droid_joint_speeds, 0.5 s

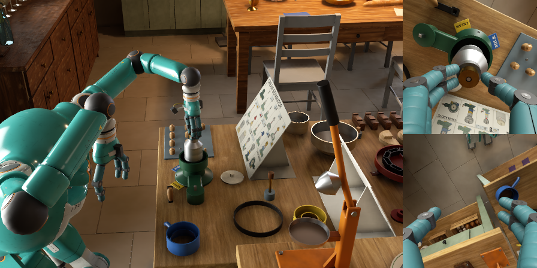R joints 130 81 -55 118 128 -111 -3, 357 -204 1113, 0 1 -100, 17 99 1, 86, tips 0 -53 145, 12 51 147, -12 51 147. L joints 91 100 -54 111 -75 92 160, 445 373 945, 1 -2 -100, -55 83 -2, 31, tips 0 25 145, 12 -23 147, -12 -23 147. Torso joints 387. Base. Camera 808 -1148 1871, -18 84 -51, 98 20 -2

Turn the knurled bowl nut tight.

[0.00, 0.00, 0.00, 0.00, 0.00, 0.00, 0.00, 0.31, 0.000, 0.000, 0.000, 0.000, 0.000, 0.000, 0.000, 0.000, 0.000, 0.00, 0.00, 0.00, 0.01, -0.01, 0.00, 0.14, 0.80, 0.000, -0.008, 0.002, 0.000, 0.011, 0.000, 0.000, 0.011, 0.000, 0.000, 0.000, 0.000, 0.000]
